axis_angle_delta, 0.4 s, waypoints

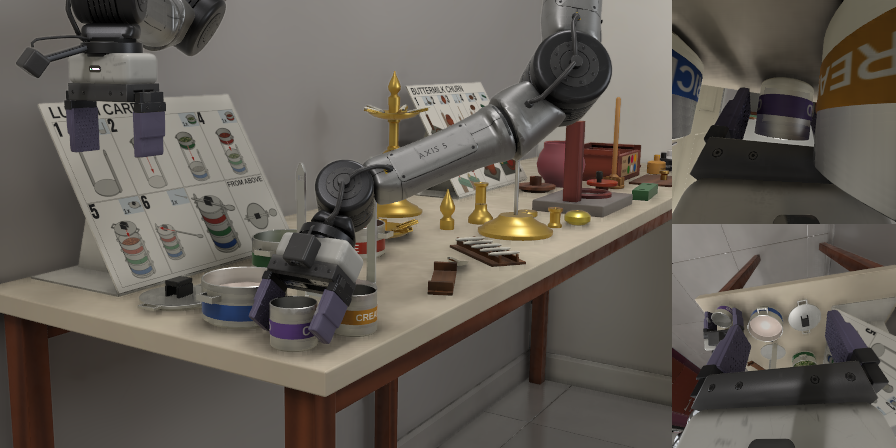R 611 -108 233, 0 0 -100, 3 -100 0, 94. L 533 89 30, 64 0 -77, 0 100 0, 76. Base. Camera 1327 684 331, -82 -55 -18, -56 83 0

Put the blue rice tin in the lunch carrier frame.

left position: -0.8 0.0 2.5; rotation: 0.58 0.44 -0.69 0.3; gripper: 3.6
base: 0.0 0.0 0.0
